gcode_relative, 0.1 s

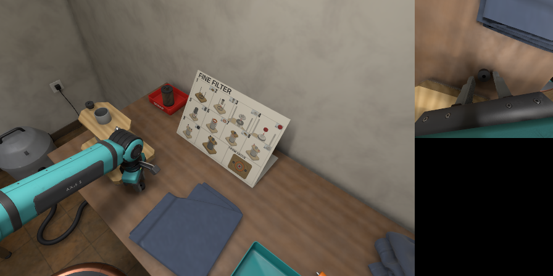R 542 6 857, 0 0 -100, -90 -43 0, 40. Base. Camera 281 -432 1654, 56 33 -76, 52 -85 1

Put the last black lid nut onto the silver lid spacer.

G91 G1 X-0.3 Y-0.2 Z-6.2
